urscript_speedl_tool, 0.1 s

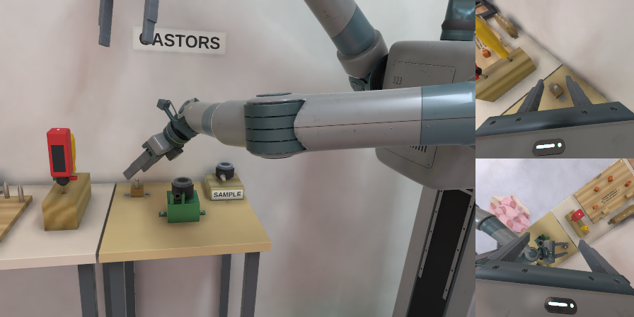R -250 9 831, -4 97 -26, -85 10 52, 128. L -263 360 939, -66 70 29, 40 0 92, 58. Base. Camera 437, 2 31 95, 100 -6 0

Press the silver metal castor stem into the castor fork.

speedl(in_tool([0.000, 0.000, 0.000, 0.00, 0.00, 0.00]), a=5) # right
rq_move(0) # right
speedl(in_tool([-0.049, -0.002, 0.049, 0.00, 0.00, 0.00]), a=5) # left
rq_move(167) # left
set_base([0.000, 0.000, 0.00])
